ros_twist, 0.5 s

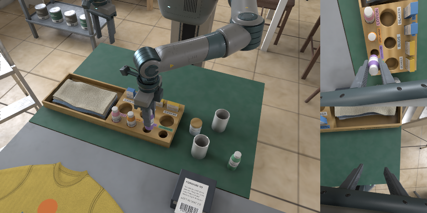R 428 -262 928, 0 0 -100, -18 -98 0, 66. L 743 97 875, 0 1 -100, -100 -4 0, 31. Camera 1239 329 1579, -61 -24 -76, -38 92 2

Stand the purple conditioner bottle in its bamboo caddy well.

right_twist: {linear: {x: 0.000, y: 0.000, z: 0.000}, angular: {x: 0.00, y: 0.00, z: 0.00}}
right_gripper: {position: 0.066}
left_twist: {linear: {x: -0.004, y: -0.008, z: -0.033}, angular: {x: 0.00, y: 0.00, z: 0.00}}
left_gripper: {position: 0.028}
